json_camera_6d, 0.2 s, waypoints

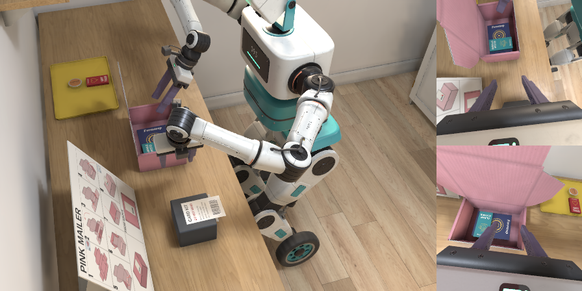R -202 -146 1629, -54 69 48, -27 -68 68, 65. L -123 42 1424, -12 38 92, 96 -20 21, 70. Base. Camera 1199, 1 -70 -72
{"right": {"position": [-0.202, -0.146, 1.629], "rotation": [-0.797, -0.235, -0.557, -0.271, -0.684, 0.677], "gripper": 0.065}, "left": {"position": [-0.123, 0.042, 1.424], "rotation": [-0.264, -0.902, 0.342, 0.957, -0.202, 0.207], "gripper": 0.070}, "base": [0.000, 0.000, 0.000]}

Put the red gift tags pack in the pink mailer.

{"right": {"position": [-0.210, -0.194, 1.664], "rotation": [-0.817, -0.212, -0.536, -0.263, -0.691, 0.673], "gripper": 0.065}, "left": {"position": [-0.123, 0.042, 1.424], "rotation": [-0.264, -0.901, 0.344, 0.957, -0.202, 0.207], "gripper": 0.070}, "base": [0.000, 0.000, 0.000]}
